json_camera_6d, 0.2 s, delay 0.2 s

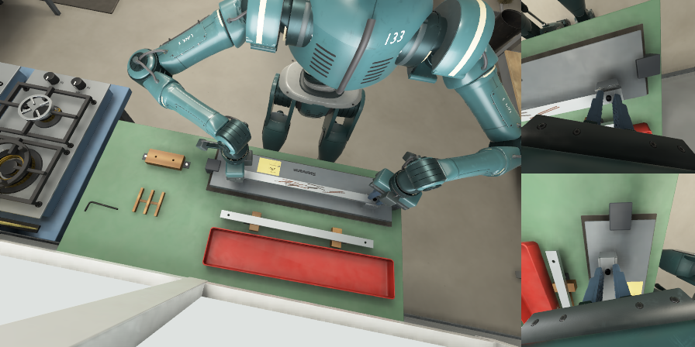R -73 -8 722, -6 35 93, -2 -94 35, 18. L 349 75 718, -7 36 93, 79 59 -17, 18. Base. Camera 770, 6 -35 -93
{"right": {"position": [-0.073, -0.008, 0.722], "rotation": [-0.998, -0.006, -0.065, -0.017, -0.936, 0.351], "gripper": 0.018}, "left": {"position": [0.349, 0.075, 0.718], "rotation": [0.614, -0.722, 0.319, 0.786, 0.593, -0.172], "gripper": 0.018}, "base": [0.000, 0.000, 0.000]}

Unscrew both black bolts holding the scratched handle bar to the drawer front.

{"right": {"position": [-0.074, -0.008, 0.721], "rotation": [-0.987, 0.116, -0.110, -0.147, -0.929, 0.340], "gripper": 0.000}, "left": {"position": [0.349, 0.075, 0.717], "rotation": [0.504, -0.795, 0.339, 0.862, 0.490, -0.130], "gripper": 0.000}, "base": [0.000, 0.000, 0.000]}
